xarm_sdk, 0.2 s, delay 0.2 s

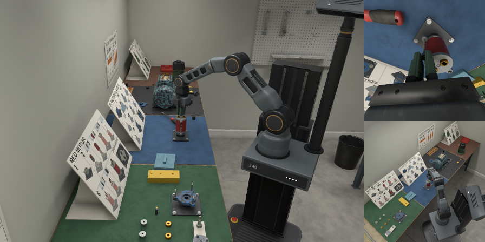R 2 -539 135, 0 -1 -100, 20 98 -1, 8. Base. Camera 1317 209 840, -78 -44 -45, -51 86 4
arm.set_servo_cartesian([2.1, -538.8, 135.1, -179.7, 0.1, 168.2])
arm.set_gripper_position(71)
base.move(0.0, 0.0, 0.0)

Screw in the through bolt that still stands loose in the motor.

arm.set_servo_cartesian([1.7, -537.1, 134.9, -179.8, 0.1, 120.6])
arm.set_gripper_position(3)
